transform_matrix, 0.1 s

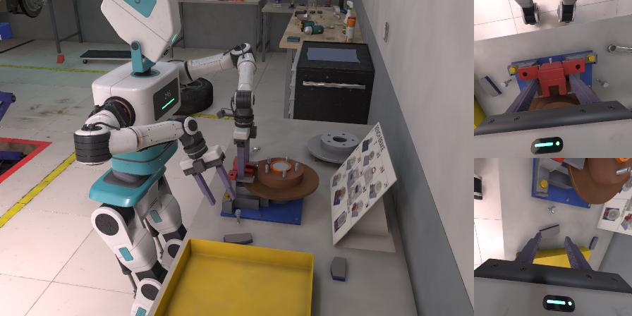R 424 -235 144, 42 4 -90, 90 9 43, 62. L 424 15 125, 0 0 -100, -10 100 0, 84. Base. Camera 797 -1351 909, -25 85 -47, 96 28 0
right matrix: -0.097 0.901 0.424 0.424 0.995 0.087 0.043 -0.235 0.001 0.426 -0.905 0.144; gripper: 0.062
left matrix: -0.995 -0.096 0.002 0.424 -0.096 0.995 0.000 0.015 -0.002 0.000 -1.000 0.125; gripper: 0.084
base: 0.000 0.000 0.000

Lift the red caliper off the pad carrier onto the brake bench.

left gripper: 0.044
